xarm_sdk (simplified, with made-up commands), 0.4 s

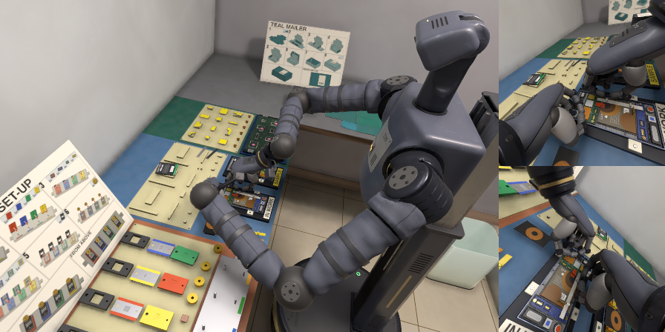R 479 35 25, 1 0 -100, 100 6 1, 1, tips 18 35 106, 18 59 108, 6 43 74, -10 40 66, -22 39 59. L 522 82 8, -33 -32 -89, -62 78 -5, 0, tips 17 -39 104, 21 -51 106, 7 -44 65, -10 -42 58, -22 -41 52. Base. Camera 330 800 790, 13 -75 -65, -96 -25 10
right.set_servo_cartesian([479.2, 35.0, 25.0, 179.3, 0.3, 93.2])
right.set_gripper_position(13)
right.move_thumb(17.6, 34.9, 106.5)
right.move_index(18.1, 59.3, 108.3)
right.move_middle(6.4, 43.3, 74.1)
right.move_ring(-10.0, 40.1, 65.8)
right.move_little(-21.7, 38.9, 59.4)
left.set_servo_cartesian([521.5, 82.3, 7.7, -176.7, -26.9, -143.0])
left.set_gripper_position(0)
left.move_thumb(17.2, -39.1, 104.1)
left.move_index(20.8, -51.5, 106.4)
left.move_middle(6.8, -44.1, 64.9)
left.move_ring(-10.1, -42.2, 57.8)
left.move_little(-21.5, -41.0, 52.4)
base.move(0.0, 0.0, 0.0)

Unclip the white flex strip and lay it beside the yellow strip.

right.set_servo_cartesian([480.9, 33.5, 18.8, 179.2, 0.2, 93.3])
right.set_gripper_position(12)
right.move_thumb(17.7, 34.9, 106.5)
right.move_index(17.9, 59.2, 108.2)
right.move_middle(6.5, 43.3, 73.6)
right.move_ring(-10.1, 39.8, 66.2)
right.move_little(-21.0, 39.6, 59.5)
left.set_servo_cartesian([521.5, 82.8, 7.7, -176.7, -26.9, -143.0])
left.move_thumb(18.5, -50.9, 97.6)
left.move_index(22.5, -40.7, 99.9)
left.move_middle(6.8, -44.0, 63.0)
left.move_ring(-10.2, -42.6, 55.9)
left.move_little(-21.5, -41.3, 51.6)
